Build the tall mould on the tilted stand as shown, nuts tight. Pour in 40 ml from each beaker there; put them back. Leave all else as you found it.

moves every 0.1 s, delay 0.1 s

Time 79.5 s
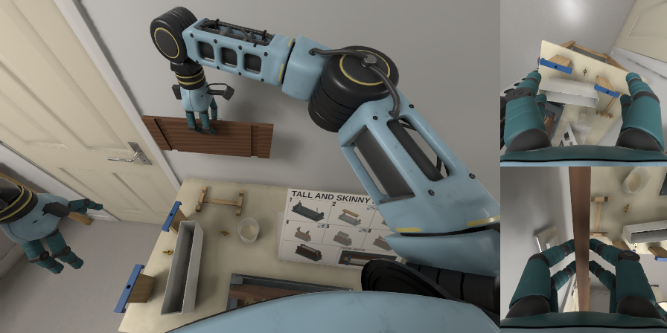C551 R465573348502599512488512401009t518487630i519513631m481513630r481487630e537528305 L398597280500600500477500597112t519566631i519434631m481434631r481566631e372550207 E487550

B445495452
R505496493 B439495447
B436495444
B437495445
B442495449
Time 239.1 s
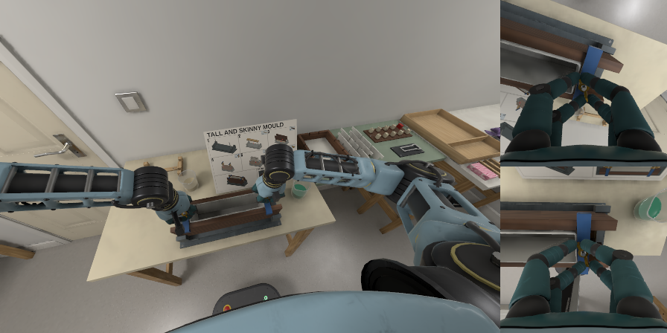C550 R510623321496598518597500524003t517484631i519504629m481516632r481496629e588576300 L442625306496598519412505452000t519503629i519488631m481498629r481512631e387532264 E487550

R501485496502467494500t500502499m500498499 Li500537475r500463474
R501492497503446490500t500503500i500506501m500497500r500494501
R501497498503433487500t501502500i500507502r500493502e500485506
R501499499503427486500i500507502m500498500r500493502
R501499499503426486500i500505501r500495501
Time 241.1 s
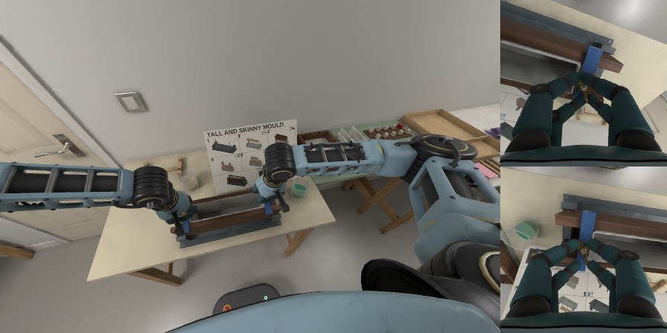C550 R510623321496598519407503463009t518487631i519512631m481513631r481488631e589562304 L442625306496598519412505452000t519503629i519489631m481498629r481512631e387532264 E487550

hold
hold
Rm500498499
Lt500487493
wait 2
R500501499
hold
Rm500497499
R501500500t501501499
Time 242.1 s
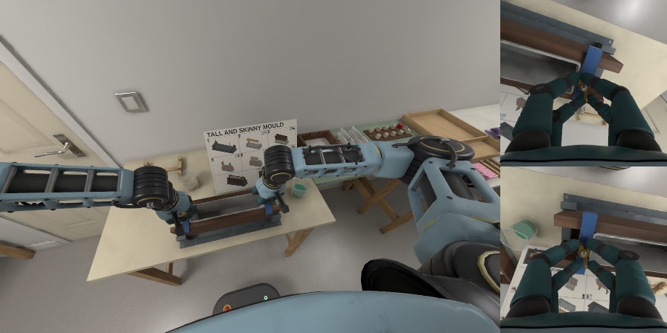C550 R510625322496598519407503462009t518487631i519512631m481513631r481488631e588563304 L442625306496598519412505452000t519503630i519489631m481498629r481512631e387532264 E487550

Li500538473r500461471
Rm500498500
hold
Rt500499500i500496500m500499500r500504500
Rm500500499
hold
Ri500496500r500504500 Lm500518489
Rt499499500i500496500m500500501r500504500
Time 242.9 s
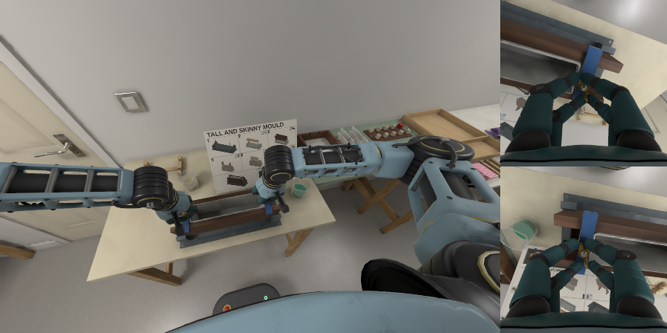C550 R510625322496598519407503463006t519486631i519509631m481514631r481491631e588563304 L442625306496598519412505452000t519503630i519489631m481498629r481512631e387532264 E487550

Ri500496500m500501500r500504500
Rt500507497i500490495m500488495r500510495
Rt500516493i500478486m500475487r500521487
Rt500522489i500471478m500467480r500528479
Rt500519490m500469481
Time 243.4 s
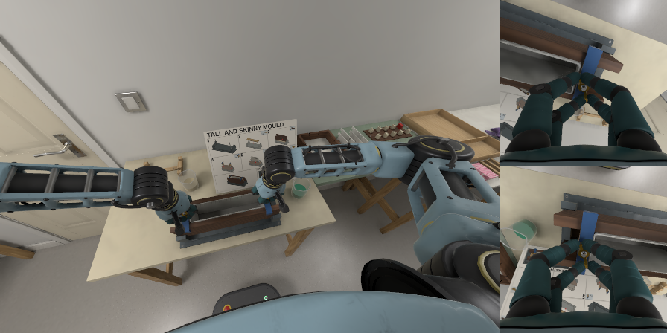C550 R510625322496598519407503463000t519489629i519504629m481512630r481497629e588563304 L443625306496598519412505452000t519503630i519489631m481497630r481512631e387532264 E487550

Ri500473480r500526481 Lt499488494i500538472r500461470
Ri500473481
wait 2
R501498499500502500500
R501498499500508502500
R501499499499516503500
R501499499499522504500
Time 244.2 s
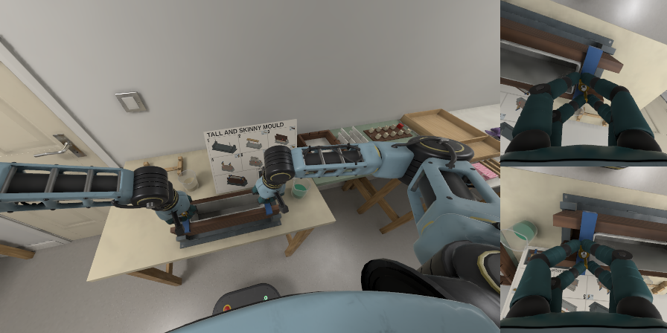C550 R510625322496598519406503465000t518489629i519503629m481512630r481498629e588563304 L443625306496598518412505452000t518503630i519489631m481497630r481512631e387532264 E487550

R501499499499525505500i500475482r500524482
R501499498499520504500i500477483r500522484
hold
R501499498i500480485m500465479r500517488
Rt501523489r500515490 Lm500517490
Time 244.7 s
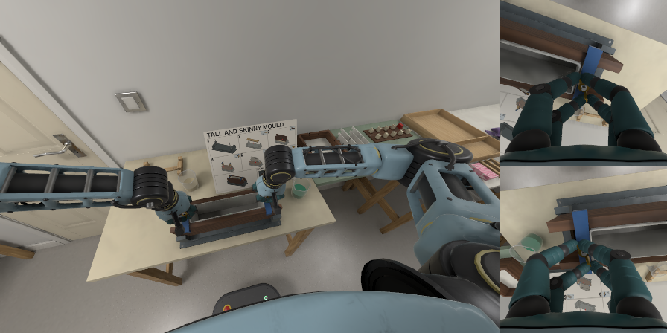C550 R510625322496598519401498488000t518486630i519500628m481515631r481503626e589564304 L442625306496598518412505452000t518503630i519489631m481497630r481512631e387532263 E487550

R500499496500502500500r500513491
hold
Ri500479485r500512492
R500500496500503500500r500518486
R500500496499512502500
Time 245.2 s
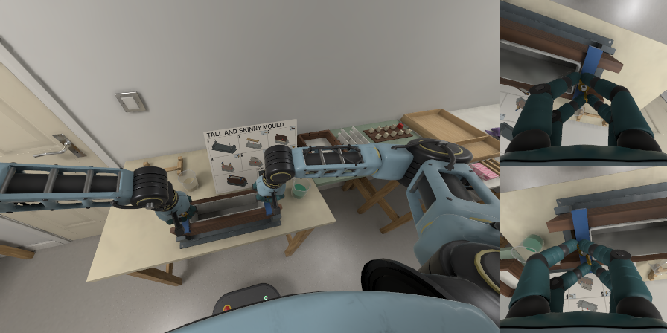C551 R510625322496598519401498490000t518486630i519501628m481514631r481504626e589564303 L442625306496598518412505452000t518503630i519489631m481497630r481512631e387532263 E487550

R500500496498524505500i500480486e499501500
R500500496498534507500
R499500496498539508500t501524488i500481487r500515489
R497500496498541508500i500480486m500468480
R496499497498541508500
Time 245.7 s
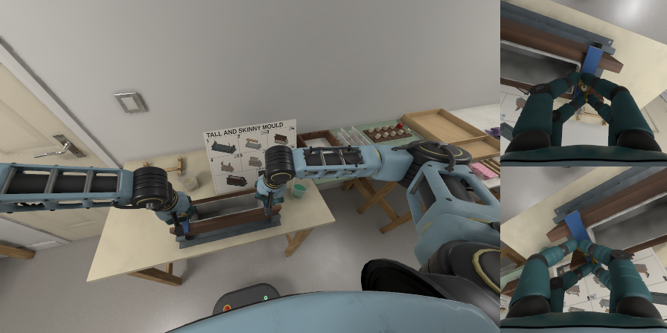C550 R511625322496598519403492524000t519487630i519497627m481513631r481505624e588565303 L442625306495598518412505452000t518503630i519489631m481497630r481512631e386532264 E487550

R497499500498541508500t499519490i500482486m500468480r500516488
R499500499498538508500
R501500499499528506500t499500503i500508506m500497501r500491507
Rt499501502m500496501 Li500538471r500461470
hold
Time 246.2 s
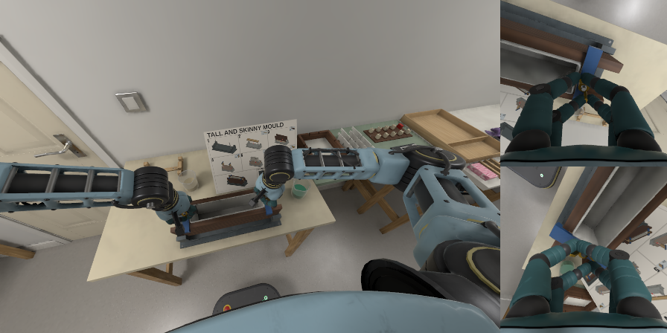C550 R510625322496598518427485567000t519487631i519498627m481513632r481503626e588568303 L442625306496598518412505452000t518503630i519489631m481497630r481511631e387532264 E487550

Rt500507499m500493499
R500500499500501500500m500493499
Rt500506500
Rt500504498i500494497m500493497r500506497
Rt500504498m500493497
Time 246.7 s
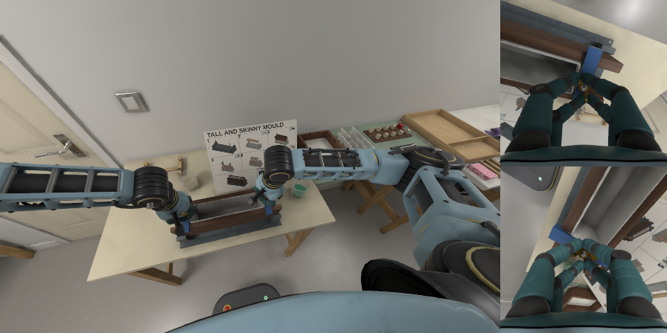C550 R510625322496598518430484570000t519492632i519505632m481508632r481495632e588568303 L442625306496598518412505452000t518503630i519489631m481497630r481511631e387532264 E487550

Rt500504498i500494497m500493497r500506497 L501499499500500500500
Ri500494498m500493497
Rt500503498i500496498m500494497r500504498 Lt500494497i500522488m500509496r500478488
Rt500498499i500503499m500501498r500497499 Lt500499500i500499500m500501500r500501500
Rt500491500i500511500m500509500r500489500 Lt500502500i500497500m500498500r500503500
Rt500490500i500514500m500511500r500487500 Lt500504500i500496500m500496500r500504500
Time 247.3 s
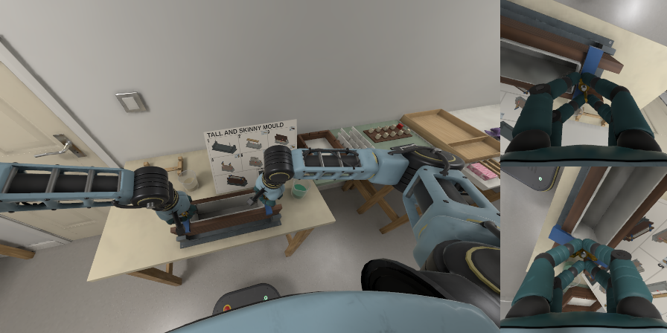C550 R510625322496598518430484570000t519492631i519505631m481508631r481495631e588568303 L443625306496598519413506451000t519504630i519488631m481497630r481512631e387533264 E487550

L500500499t500513500i500491500m500487500r500509500
Ri500506500m500505500r500494500 Lt500514500i500491500m500487501r500509500
Rt500499500 Lt500510500i500497500r500507500
Lr500499500
Li500503500r500496500
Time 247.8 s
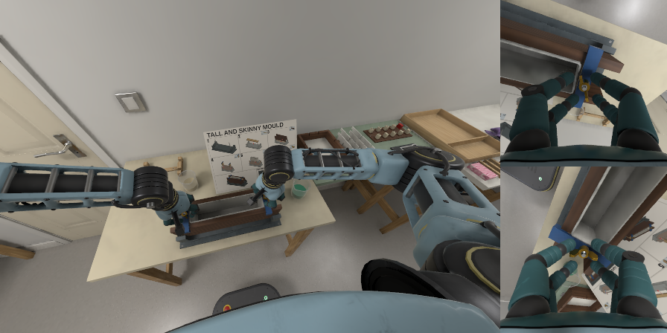C550 R510625322496598518430484570020t519482631i519518631m481518631r481482631e588568303 L442625306496598518412505452023t519518631i519480631m481484631r481523631e387532264 E487550

hold
hold
hold
R501488497 L501489497500494499500
R502476495500498500500 L501478495501488498500
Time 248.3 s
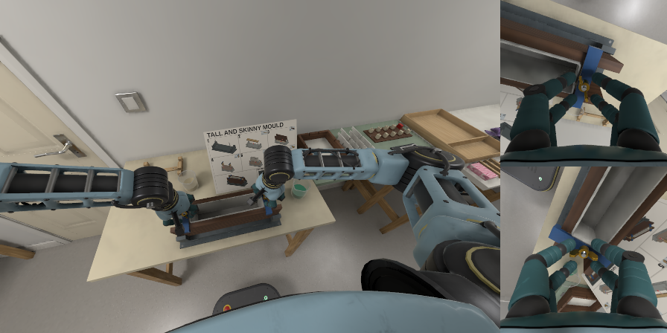C550 R510625322496598518430484570020t519482631i519518631m481518631r481482631e588568303 L442625306496598518412505452020t519519631i519482631m481482631r481519631e387533264 E487550

R508466493500491499500 L502469493501483497500
R515463493500481498500 L502467492501482497500
R523469495500470497500 L501475493500486497500
R528477498500461496500
R531484499499456495500
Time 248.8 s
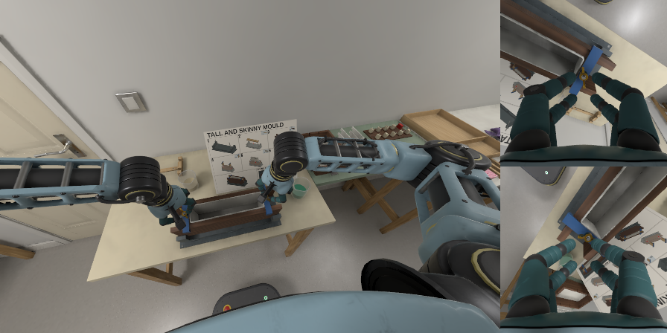C550 R516613320494598517414486549020t519482631i519518631m481518631r481482631e595562300 L443614304496598519424509435020t519519631i519482631m481482631r481518631e385529259 E487550

R533487501499454495500 L501498499500499500500
R533489500499454495500
R532489500500454495500
R532489500500454495500
R532489500500454495500
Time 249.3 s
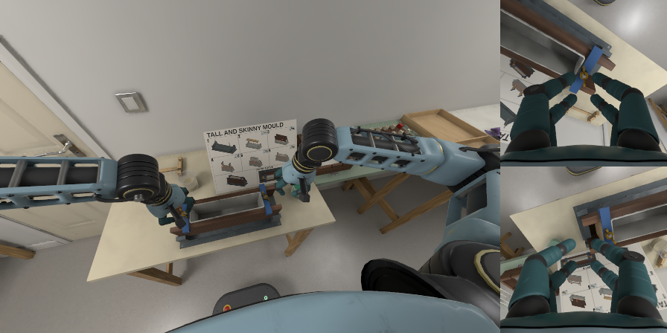C550 R528608320491599512401492490020t519482631i519518631m481518631r481482631e606557290 L443614304496598518425509435020t519519631i519482631m481482631r481518631e384529259 E487550

R532489500500454495500
R532489500500453495500
R532489500499453495500
R532489500499453495500
R532489500500454495500
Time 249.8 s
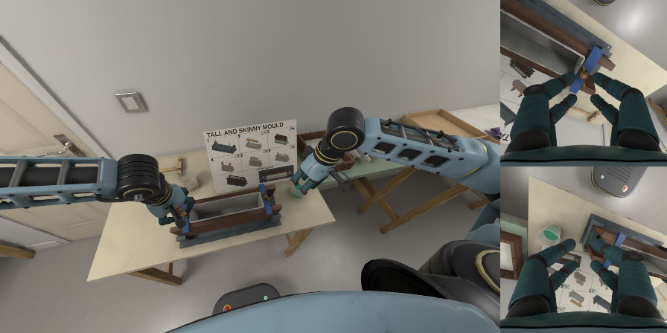C550 R540605320491599506421497439020t519482631i519518631m481518631r481482631e611553282 L443614304496598518425509435020t519519631i519482631m481482631r481518631e384529259 E487550

R531489500500454495500
R531489500500454495500
R531488500500453495500
R532489500500453495500
R531489500500454495500
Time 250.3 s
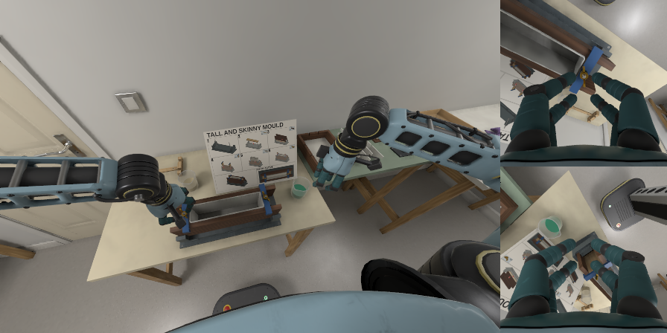C550 R552600321495600502471500404020t519482631i519518631m481518631r481482631e615551274 L443614304496598518425509435020t519519631i519482631m481482631r481518631e384529259 E487550

R528490499500458495500
R524491499499464496500
R516494499500476497500
R509496499500487498500
R503498499
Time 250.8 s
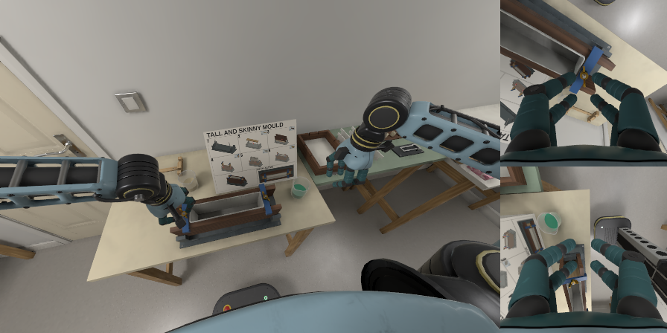C550 R562597321499600500521500402020t519482631i519518631m481518631r481482631e617548268 L443614304496598518425509435020t519519631i519482631m481482631r481518631e384529259 E487550

hold
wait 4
R499500498
R498499498
hold
R499499498
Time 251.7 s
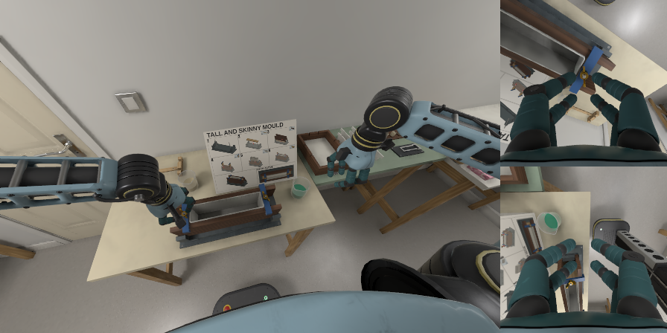C550 R562597321500600500522500402020t519482631i519518631m481518631r481482631e617548268 L443614304496598518425509435020t519519631i519482631m481482631r481518631e384529259 E487550

hold
hold
B500498500
B500491500
B500481500
B500471500
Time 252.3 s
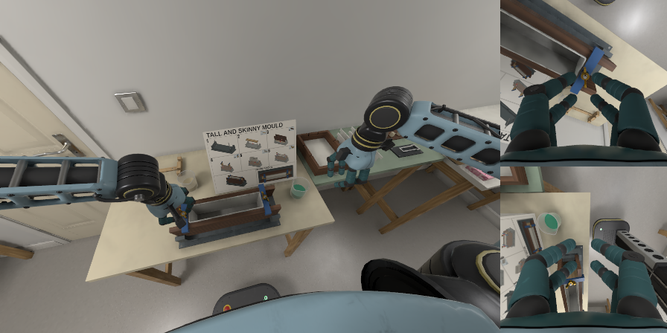C550 R562597321500600500522500402020t519482631i519518631m481518631r481482631e618548269 L443614304496598518425509435020t519519631i519482631m481482631r481518631e385529260 E487550

B500463499
B500455499
B500448499
B500443500
B500440500
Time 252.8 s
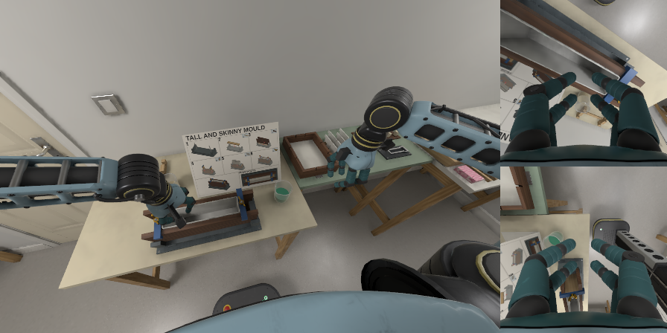C550 R562597321500600500522500402020t519482631i519518631m481518631r481482631e615548268 L443614304496598518425509435020t519519631i519482631m481482631r481518631e382529259 E487550

B500439499
B500440499
B500442499
B500445500
B500450500
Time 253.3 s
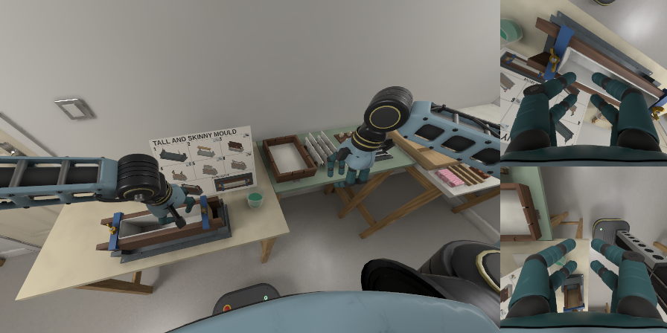C550 R562597321500600500522500402020t519482631i519518631m481518631r481482631e614548268 L443614304496598518425509435020t519519631i519482631m481482631r481518631e381529259 E487550

R497499498 B500457500
B500466499
B500475499
B500485500
hold
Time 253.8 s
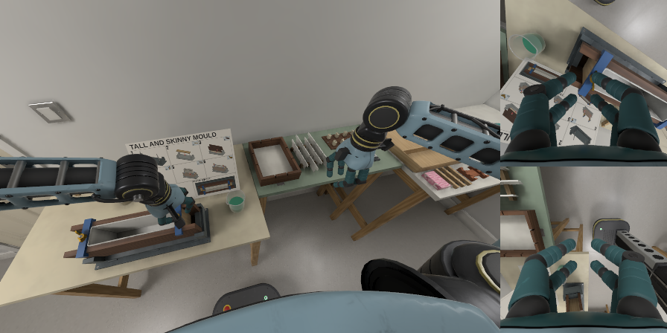C550 R561597321500600500522500402020t519482631i519518631m481518631r481482631e616548269 L442614304495598518425509435020t519519631i519482631m481482631r481518631e382529259 E487550

hold
hold
hold
hold
L511499507499492499500t500502501i500497500m500497500r500503500
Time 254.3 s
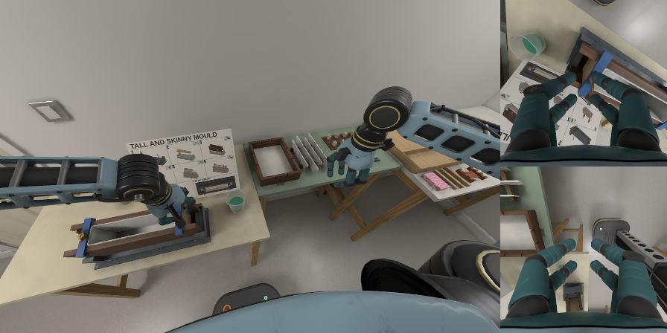C550 R562597321500600500522500402020t519482631i519518631m481518631r481482631e618548269 L443614304496598518425509435020t519519631i519482631m481482631r481518631e385529260 E487550

L520499516498482498500t500514501i500485500m500485500r500514500
L530500527497470496500t500526500i500473500m500473500r500526500
L539500534496462495500t500529500i500470500m500470500r500530500
L546500539496457495500i500478499
L550499541496454494500
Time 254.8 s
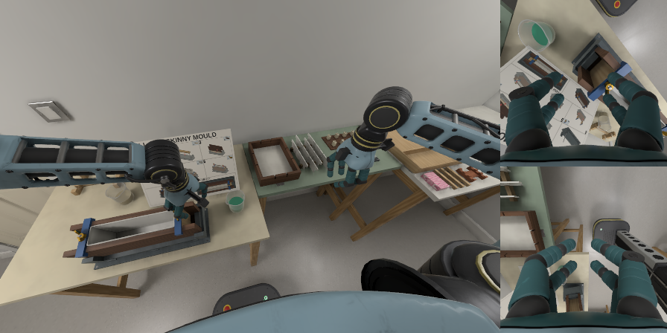C550 R562597321500600500522500402020t519482631i519518631m481518631r481482631e618548269 L452614313494599513449508415071t519545632i519457632m481457632r481543632e392529268 E487550

L551499541496453494500r500505499e554510537
L551499541497453494500
L550500541497453494500
L548505540497454494500
L540524534497461495500
